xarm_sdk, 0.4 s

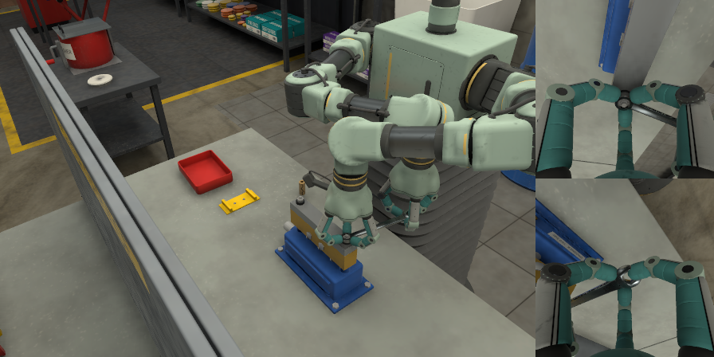R 327 215 156, 0 0 -100, -32 95 0, 18, tips 0 -18 131, 15 4 131, -15 9 131. L 467 185 157, 0 0 -100, -69 -72 0, 16, tips 0 15 131, 15 -6 132, -15 -8 132. Base. Camera 893 621 777, -40 -69 -60, -83 55 -7
right.set_servo_cartesian([327.4, 215.1, 155.9, -179.8, 0.0, -161.6])
right.set_gripper_position(108)
right.move_thumb(0.0, -18.3, 131.2)
right.move_index(15.1, 3.9, 130.8)
right.move_middle(-15.0, 8.6, 131.0)
left.set_servo_cartesian([467.3, 185.1, 156.7, 179.9, 0.1, -43.7])
left.set_gripper_position(95)
left.move_thumb(0.0, 15.5, 131.1)
left.move_index(14.5, -5.9, 131.6)
left.move_middle(-14.6, -7.8, 131.5)
base.move(0.0, 0.0, 0.0)

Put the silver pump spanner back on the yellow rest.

right.set_servo_cartesian([328.8, 221.4, 156.6, -179.8, 0.0, -163.3])
right.set_gripper_position(20)
right.move_thumb(0.0, -13.0, 128.2)
right.move_index(8.3, 11.2, 129.4)
right.move_middle(-8.8, -1.2, 125.0)
left.set_servo_cartesian([467.8, 185.7, 157.2, 179.8, 0.1, -44.9])
left.set_gripper_position(7)
left.move_thumb(0.0, 10.5, 128.0)
left.move_index(4.5, -5.9, 126.6)
left.move_middle(-6.6, -2.7, 126.6)
base.move(0.1, 0.0, 0.0)
